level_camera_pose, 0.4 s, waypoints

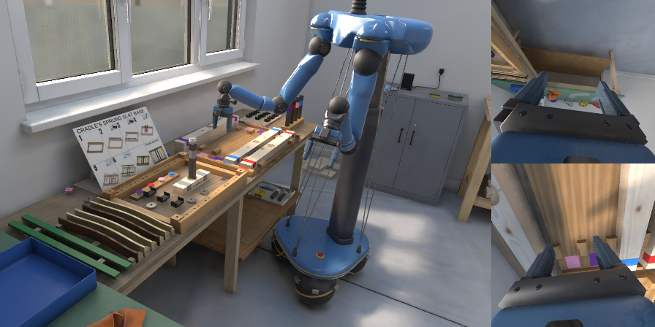R -82 670 1911, -3 100 1, 88 3 -47, 74. L 310 549 1278, -32 81 -49, 84 0 -54, 94. Base. Camera 790, 3 41 91, 100 -7 0
R480668728497600501588503453074 L577637570468581451584500446094 B500500500

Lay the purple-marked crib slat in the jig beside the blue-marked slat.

R465669762499600501588501453074
